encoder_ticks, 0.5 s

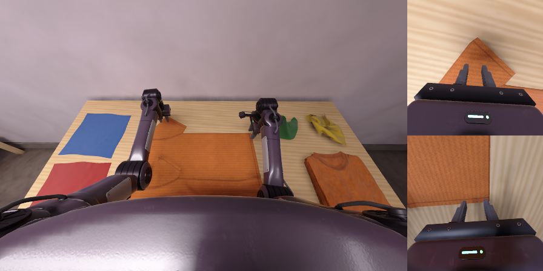R joints 16 0 7 87 -7 -103 -89, 525 -263 871, 0 0 -100, 100 0 0, 40. L joints 31 0 0 63 7 -87 -4, 630 237 853, 12 0 -99, 7 -100 1, 30. Torso joints 801. Base. Head 0 58. Camera 122 1 1497, 53 0 -85, 0 -100 0
2229,2050,2129,3042,1963,872,1030,40,2402,2047,2054,2767,2132,1058,2005,30,801,0,0,2048,2048,2709

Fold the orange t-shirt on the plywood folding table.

2253,2065,2137,2947,1957,945,1026,40,2528,2039,2067,2542,2149,1145,2050,45,801,0,0,2048,2048,2709
